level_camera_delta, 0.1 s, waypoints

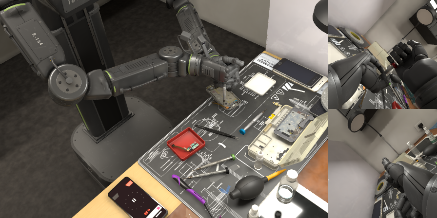R 150 600 680, 94 2 34, 34 -1 -94, 0, tips 46 84 65, 19 39 47, 4 38 45, -11 35 39, -24 37 54. L 98 677 651, -25 0 -97, -97 0 25, 0, tips 15 -29 90, 16 -45 92, 5 -38 52, -8 -35 47, -18 -35 43. Base. Camera 763, -8 75 66, 99 11 0

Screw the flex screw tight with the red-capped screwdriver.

R500499500500500500500t501500501i500502499m500502499r500501499l499502501 L500500500500499500501t499494497i502508495m500500500r500501500l500500500 B500500500
